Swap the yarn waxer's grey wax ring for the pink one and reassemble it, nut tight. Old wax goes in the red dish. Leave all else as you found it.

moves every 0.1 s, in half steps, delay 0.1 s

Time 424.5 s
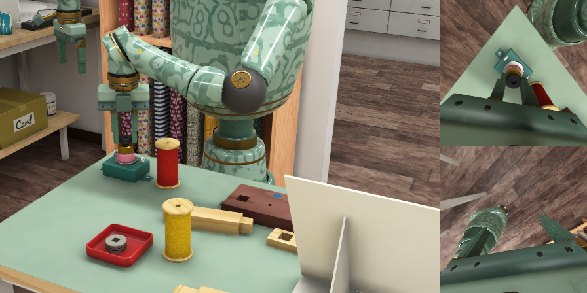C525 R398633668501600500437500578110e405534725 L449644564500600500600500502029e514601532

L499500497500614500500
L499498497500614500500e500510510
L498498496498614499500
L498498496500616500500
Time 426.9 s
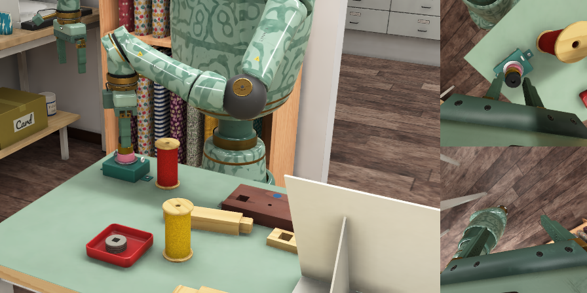C525 R398633668501600501437500578110e405533725 L449644563500600500544500410040e514605536

L502498501500388500500
L502498501500388500500
L500498500500386500500e498490492
L500500500500386500500
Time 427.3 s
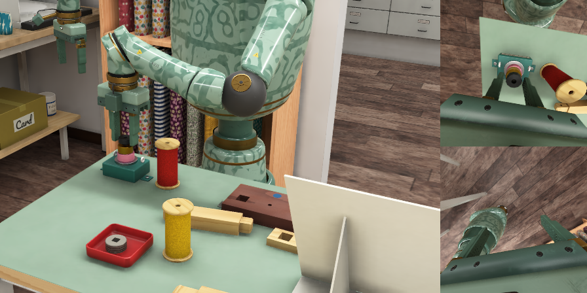C525 R398633668501600501437500578110e405534725 L449644563500600500596500470040e514602533

L500500500500388500500
L501500498500388500500e498492492
L502500501500386500500
L502498501500386500500
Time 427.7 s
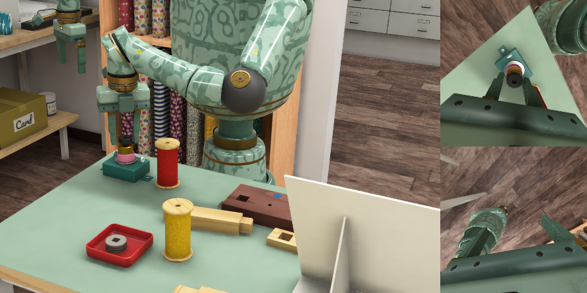C525 R398633668501600501437500578110e405534725 L449644563500600500592500540040e513601532

L500498500500388500500e497490493
L502500501502388501500
L502500501500386500500
L501498498500386500500e497490493
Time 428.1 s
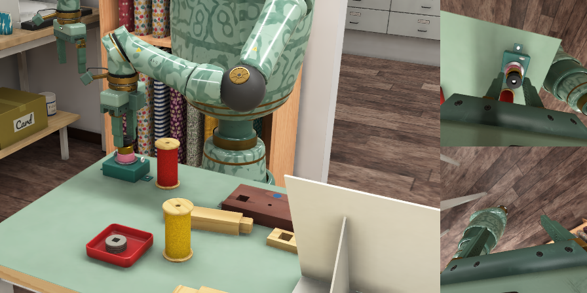C525 R398633668501600501437500578110e405534725 L449644563500600500524500597040e513598530

L500498500500388500500
L502500501500388500500
L502500501500386500500e499492494
L500500500502386501500
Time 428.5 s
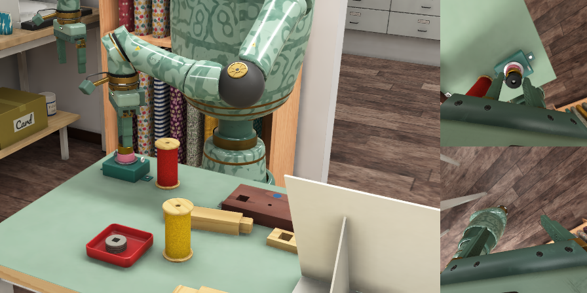C525 R398633668501600501437500578110e405534725 L449644563500600499455501589040e512596529

L500500500502388501500
L500498500500390500500e497492493
L500498500500402500500
L502500501500420500500
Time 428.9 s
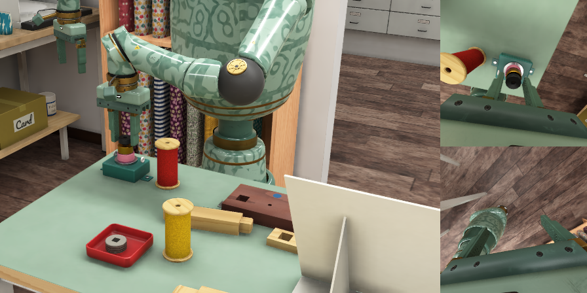C525 R398633668501600501437500578110e405534725 L449644563500600500403500522040e512594527

L502500501500450500500
L502498501500478500500
L500498500500494500500
hold
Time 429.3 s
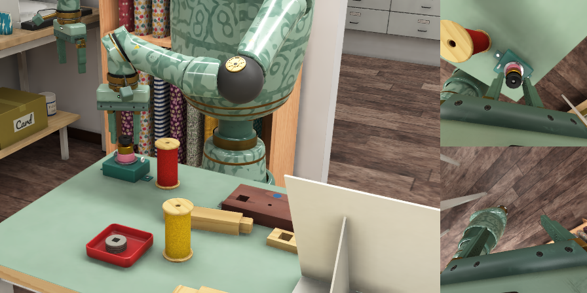C525 R398633668501600501437500578110e405534725 L449644563500600500400500499040e511593527

hold
L500498500500500500460
hold
hold
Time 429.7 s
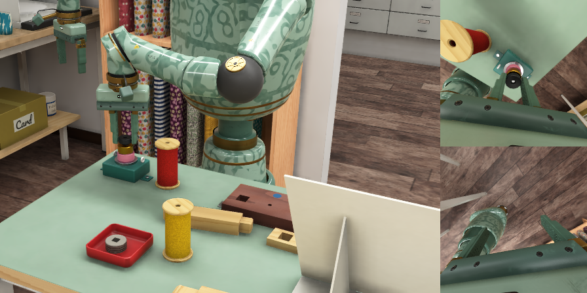C525 R398633668501600501437500578110e405534725 L449644563500600500400500499029e511593527

L500500500
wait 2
L500500500500528500500
L500500500500558500500
L500500500502586501500e504512508
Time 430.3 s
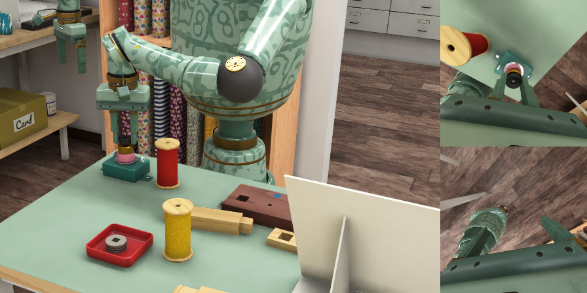C525 R398633668501600501437500578110e405534725 L449644563500600500401500512029e511593527

L500500500502604501500
L500500500502612501500
L500500500502614501500e504514508
L500500500502614501500
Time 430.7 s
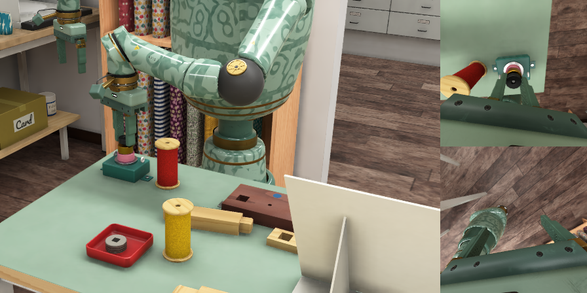C525 R398633668501600500437500578110e405534725 L449644563500600500443501582029e512596528

L501500498502614501500
L501500498502614501500e506512509
L501500498502614501500
L501500498501614498500
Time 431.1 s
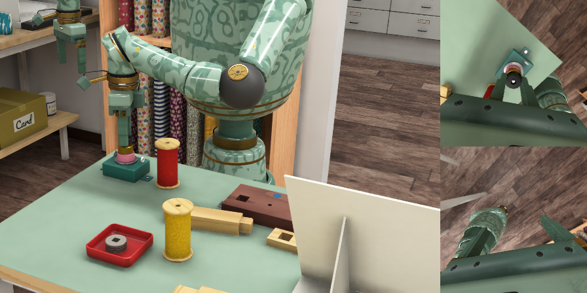C525 R398633668501600500437500578110e405534725 L449644564500600499511501599029e513597530

L501500498501614498500e504512508
L501500498501614498500
L499500497501614498500
L501500496501614498500e502512508
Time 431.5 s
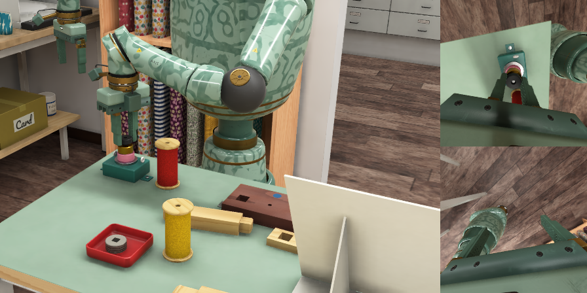C525 R398633668501600500437500578110e405534725 L449644564500600500580501560029e513600531

L501500496500614500500
L501500496500614500500
L499500497500614500500e500508510
L498500496500614500500
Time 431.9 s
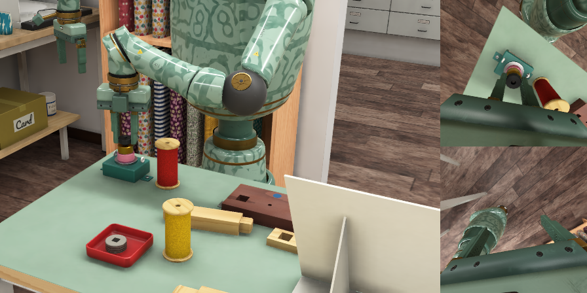C525 R398633668501600500437500578110e405534725 L449644564500600500598500482029e514602533

L498500496500614500500e500510510
L498498496500614500500
L498498496500614500500e502512511
L498498496500614500500
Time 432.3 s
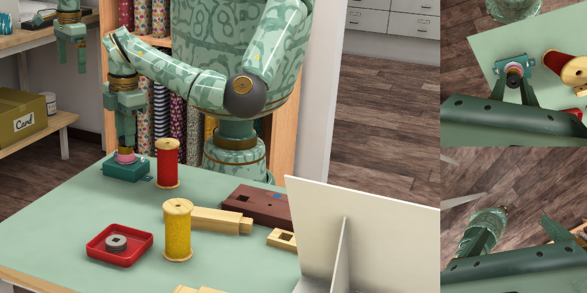C525 R398633668501600500437500578110e405534725 L449644564500600500554500416029e514604535

L498498496499614502500
L497498498499614502500e501512513
L497498498500614500500
L497498498499614502500
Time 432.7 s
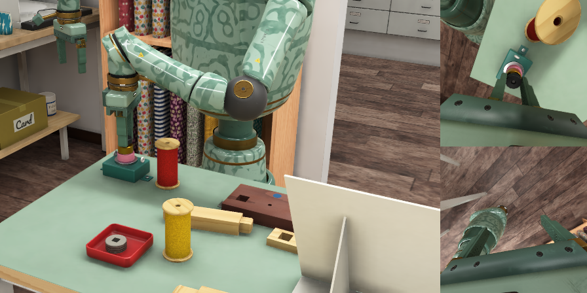C525 R398633668501600501437500578110e405534725 L449644564500600500474500403029e515606537

L497498498499612502500e501512516
L497498498500596500500
L497498498500572500511
L497498498500542500500
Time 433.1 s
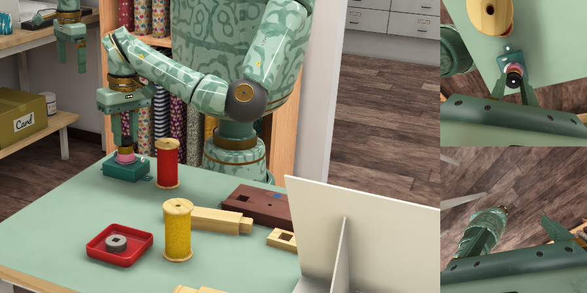C525 R398632668501600500437500578110e405534725 L449644563500600500416500445029e515608540

L498498499500514500500
L502500501500478500500
L502500501502444501500e501500498
L502500501500414500500
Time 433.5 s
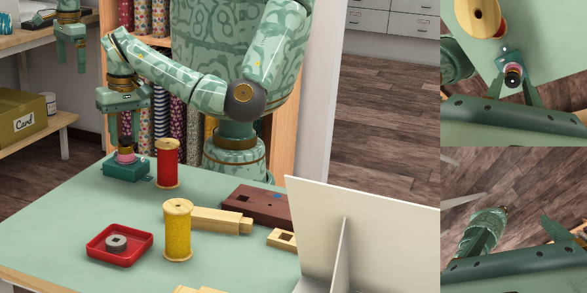C525 R398633668501600501437500578110e405534725 L449644563500600500416500446040e515608540

L502500501500396500500
L500498500500390500500e500490490
L500498500500388500500
L502500501500386500500
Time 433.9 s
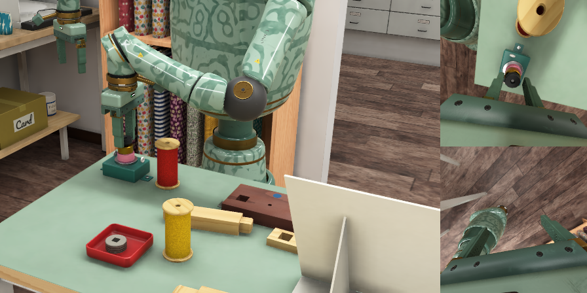C525 R398633668501600501437500578110e405534725 L449644563500600500474500403040e515607538

L500500500500386500500e500492490
L500498500500388500500
L502498501500388500500e498492492
L502500501500386500500
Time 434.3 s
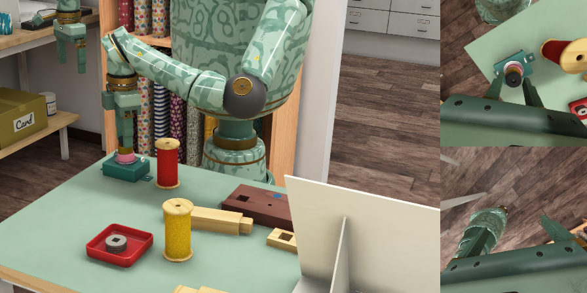C525 R398633668501600501437500578110e405534725 L449644563500600500552500415040e514605536

L500500500500386500500
L500498500500388500500e498492492
L502500501500388500500
L502500501500386500500
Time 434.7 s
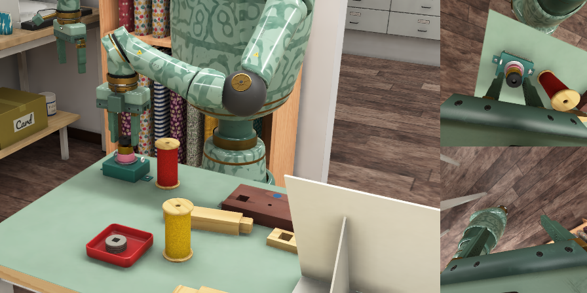C525 R398633668501600501437500578110e405534725 L449644564500600500599500490040e514602533

L501498498500386500500e498490492
L500498500500388500500
L500500500500388500500
L500500500500386500500e497492493
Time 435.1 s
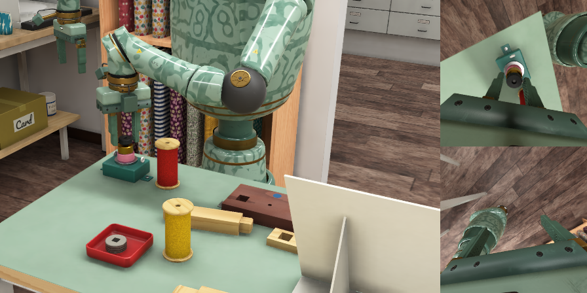C525 R398633668501600501437500578110e405534725 L449644563500600499576501565040e513600531

L502500501501386498500
L502498501501388498500
L501498498500388500500e500492493
L500500500500386500500
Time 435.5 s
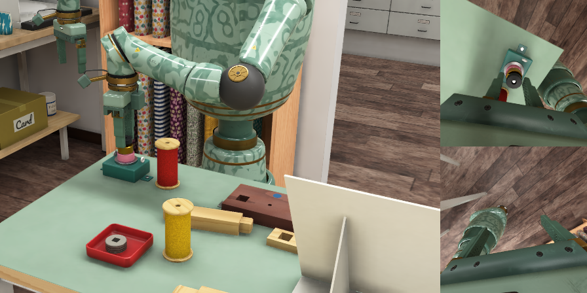C525 R398633668501600501437500578110e405534725 L449644563500600500515500599040e513598530

L502500501500386500500
L500498500500386500500e499492494
L500498500500388500500
L502500501500388500500
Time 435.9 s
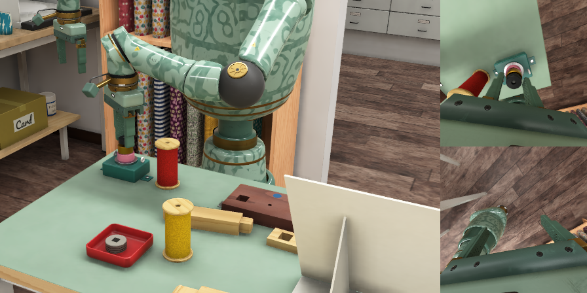C525 R398633668501600501437500578110e405534725 L449644563500600500430500572040e512596528

L502500501500390500500e499492494
L500498500500402500500
L500498500500420500500
L500498500500450500500
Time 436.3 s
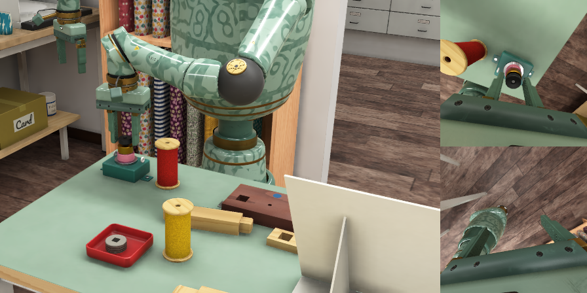C525 R398633668501600501437500578110e405534725 L449644563500600500400500510040e512594527

L502500501500476500500
hold
hold
hold
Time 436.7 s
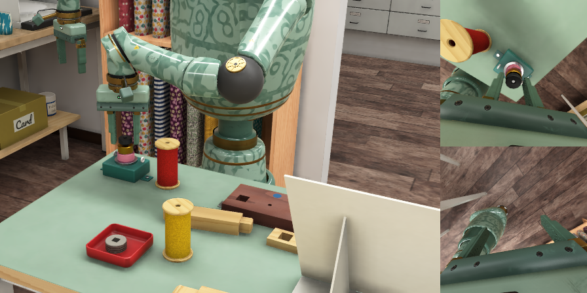C525 R398633668501600501437500578110e405534725 L449644563500600500400500499040e512593527

L501500498500500500460
hold
L500498500
hold
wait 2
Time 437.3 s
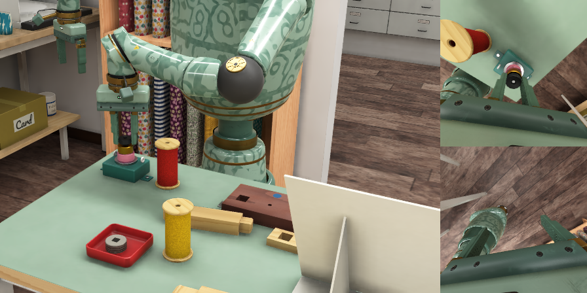C525 R398633668501600501437500578110e405534725 L449644563500600500400500499029e512593527

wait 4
L500496500500522500500
L500496500500544500500e502508504
L500496500500554500500
L500496500500554500500
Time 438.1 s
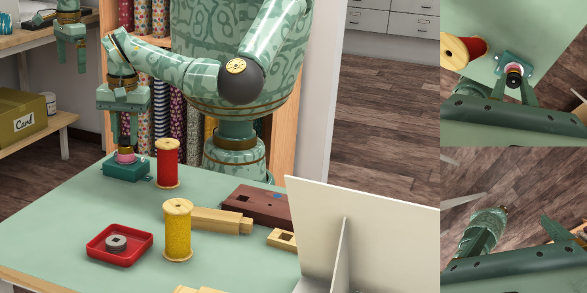C525 R398633668501600501437500578110e405534725 L449644563500600500402500519029e512594527

L500496500500554500500
L500496500500554500500
L500496500500554500500
L500496500502554501500
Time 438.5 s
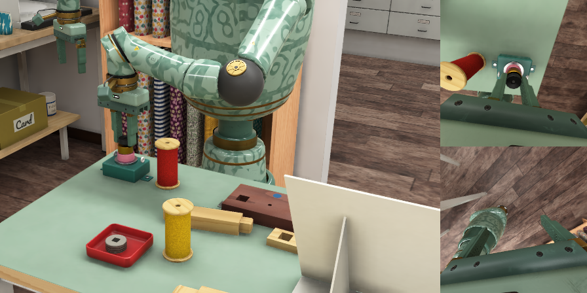C525 R398633668501600501437500578110e405534725 L449644563500600500416500555029e512595528

L500496500502554501500
L501496498502552501500e505508506
L501496498502552501500
L501496498502554501500
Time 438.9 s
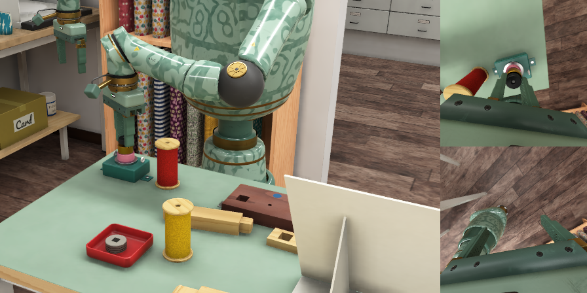C525 R398633668501600501437500578110e405534725 L449644563500600500443500582029e512596529

L501496498502554501500
L501496498502554501500
L501496498502554501500
L501496498502552501500e502508504
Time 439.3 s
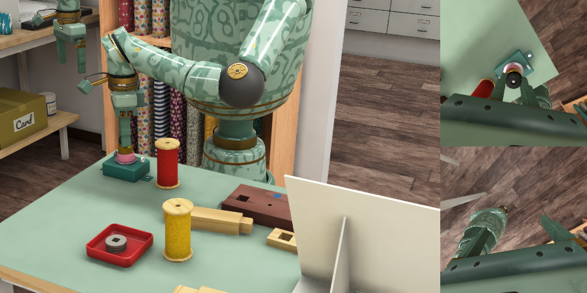C525 R398633668501600500437500578110e405534725 L449645564500600500484500599029e512597529

L501496498502552501500
L501496498502554501500
L501496498502554501500
L501496498502554501500
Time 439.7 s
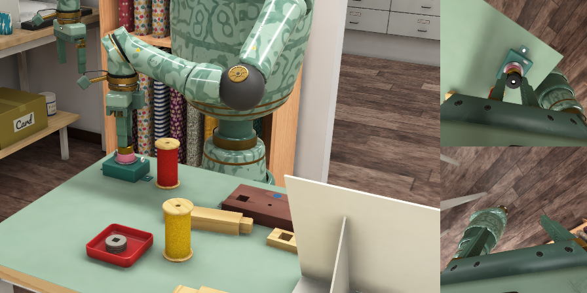C525 R398633668501600500437500578110e405534725 L449645564500600500518500598029e513598530

L501496498500552500500e502506504
L501496498500552500500
L501496498500554500500
L502496497500554500500
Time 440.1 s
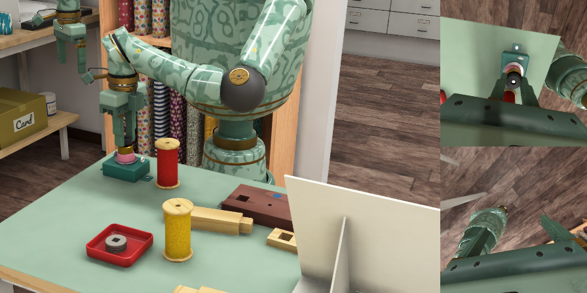C525 R398633668501600501437500578110e405534725 L449645564500600500558500582029e513600531

L502496497500554500500
L502496497500554500500e502506504
L501496496500552500500
L501496496500552500500
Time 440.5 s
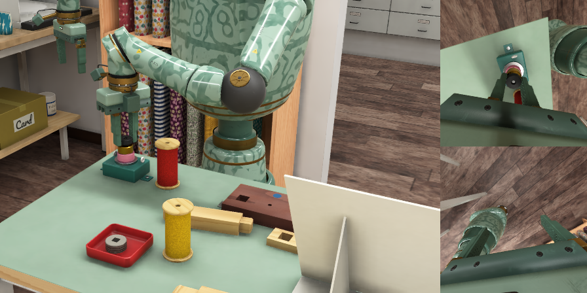C525 R398633668501600500437500578110e405534725 L449645564500600500582500558029e513600532

L501496496500554500500
L501496496500554500500
L501496496500554500500e501506506
L501496496500552500500
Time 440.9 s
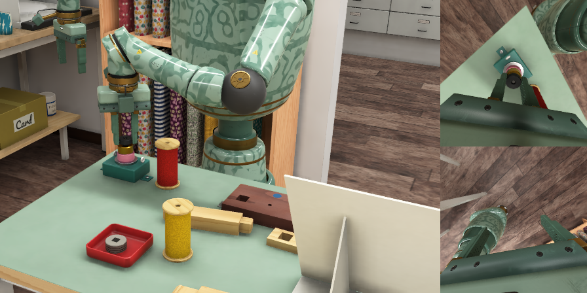C525 R398633668501600500437500578110e405534725 L449645564500600500597500522029e514601532

L499496497500552500500
L499496497500554500500
L499496497500554500500
L499496497500552500500
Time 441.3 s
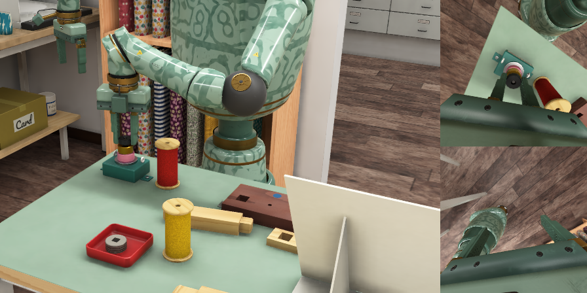C525 R398632668501600501437500578110e405534725 L449645564500600500599500484029e514602533

L499496497500542500500
L498496496500530500500e501504506
L500500500500490500500
hold
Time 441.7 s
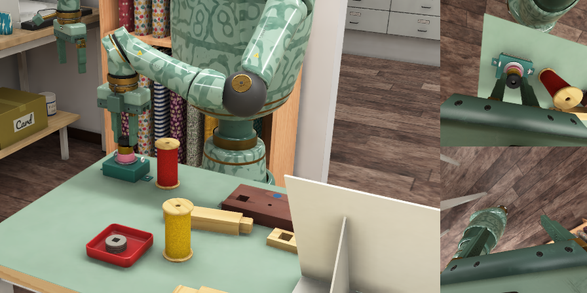C525 R398632668501600500437500578110e405534725 L449645564500600500592500462029e514603534

L500500500500488500500
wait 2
L500500500500504500500
L500500500500512500500
L500500500500520500500
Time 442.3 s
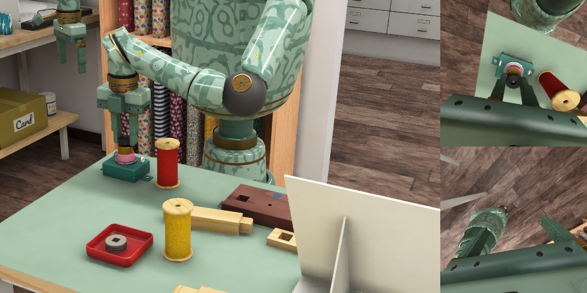C525 R398633668501600501437500578110e405534725 L449645564500600500594500467029e514603534

L500500500500522500500
L500500500500496500500
hold
hold
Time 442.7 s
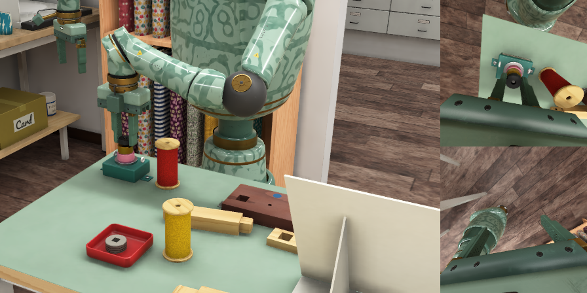C525 R398633668501600501437500578110e405534725 L449645564500600500592500461029e514603534

hold
hold
L500500500500496500516
hold
hold
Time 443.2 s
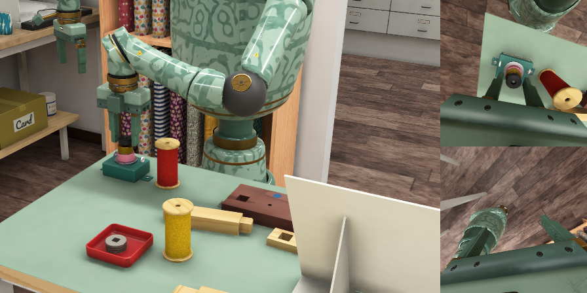C525 R398633668501600501437500578110e405534725 L449645564500600500593500464045e514603534

hold
L502496501
L502488501
L500476500500500500540
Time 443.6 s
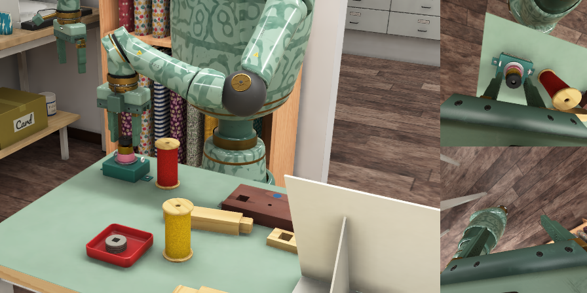C525 R398633668501600501437500578110e405534725 L449644564500600500593500464045e514602533

L500454500500500500540
L501438498500500500540
L503430499500500500525e480452472
L502432501e480452476
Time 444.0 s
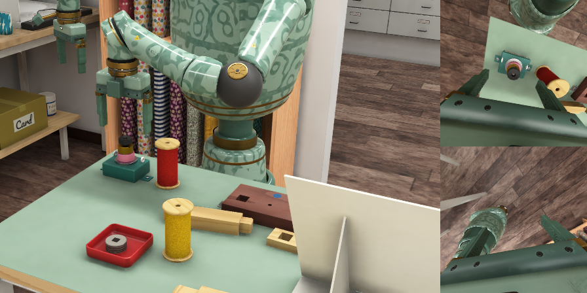C525 R398633668501600501437500578110e405534725 L449634564500600500594500465110e511597530

L500448500
L500468500
hold
hold
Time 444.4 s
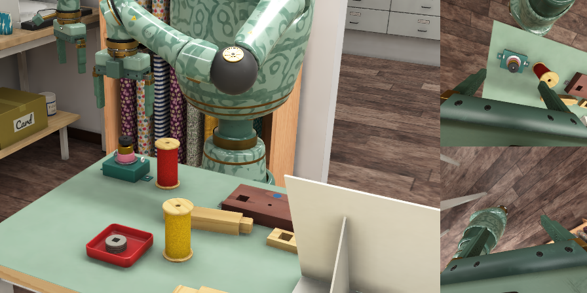C525 R398633668501600501437500578110e405534725 L449625564500600500594500465110e508589526

hold
L500498500
hold
hold
hold
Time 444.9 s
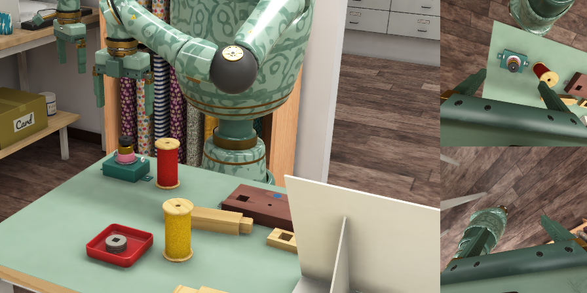C525 R398633668501600501437500578110e405534725 L449625564500600500594500465110e508588525

hold
hold
hold
hold
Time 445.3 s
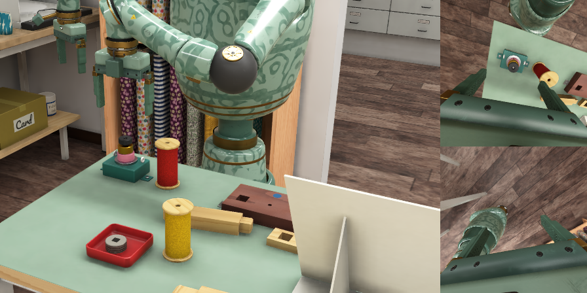C525 R398633668501600501437500578110e405534725 L449625564500600500594500465110e508588525

hold
hold
hold
hold
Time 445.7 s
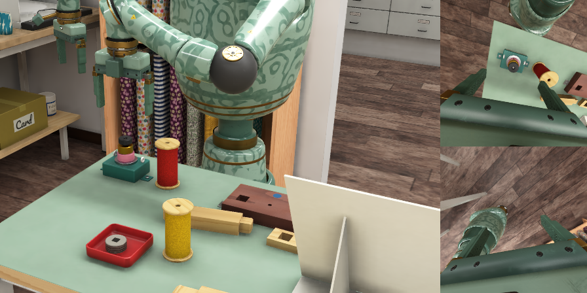C525 R398633668501600501437500578110e405534725 L449625564500600500594500465110e508588525

done
